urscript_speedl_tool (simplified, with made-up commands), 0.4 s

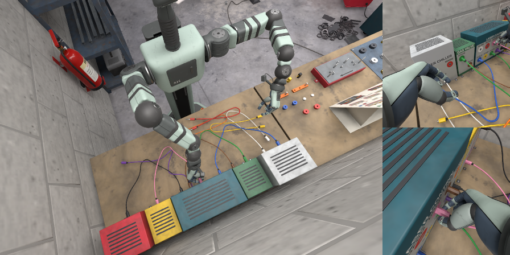R -27 949 65, 58 74 -32, -80 48 -35, 5, tips 8 29 103, 13 54 105, 6 38 53, -9 37 47. L 287 842 392, -56 81 -20, -33 0 94, 12, tips 12 -22 104, 13 -57 105, 6 -36 62, -8 -34 55. Base. Camera 1092, -7 93 35, 100 8 0

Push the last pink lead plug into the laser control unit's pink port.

right: speedl(in_tool([-0.014, 0.008, -0.063, -0.15, 0.10, 0.13]), a=5)
right: rq_move(212)
right: set_thumb([0.007, -0.023, 0.004])
right: set_index([0.000, 0.014, 0.001])
right: set_middle([0.000, -0.003, 0.009])
right: set_ring([0.000, -0.001, 0.010])
left: speedl(in_tool([0.001, 0.003, -0.001, 0.00, 0.00, 0.00]), a=5)
left: rq_move(216)
left: set_thumb([0.000, 0.000, 0.000])
left: set_index([0.000, 0.000, 0.000])
left: set_middle([0.000, 0.000, 0.000])
left: set_ring([0.000, 0.000, 0.000])
set_base([0.000, 0.000, 0.000])
